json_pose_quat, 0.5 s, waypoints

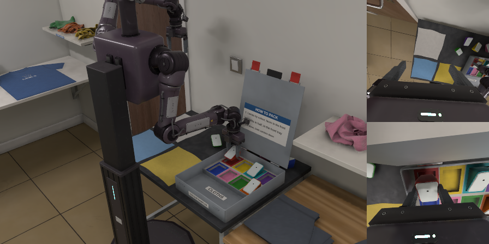R 343 -323 72, 0 1 -100, -13 -99 -1, 49. L 491 160 478, 0 0 -100, 0 -100 0, 110. Base. Camera -971 -1297 1137, 62 62 -48, 68 -73 -6
{"right": {"position": [0.343, -0.323, 0.072], "rotation": [0.003, -0.998, 0.067, 0.002], "gripper": 0.049}, "left": {"position": [0.491, 0.160, 0.478], "rotation": [0.000, -1.000, 0.000, 0.000], "gripper": 0.110}, "base": [0.000, 0.000, 0.000]}

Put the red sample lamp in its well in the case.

{"right": {"position": [0.343, -0.322, 0.042], "rotation": [-0.003, -0.998, 0.066, -0.001], "gripper": 0.064}}
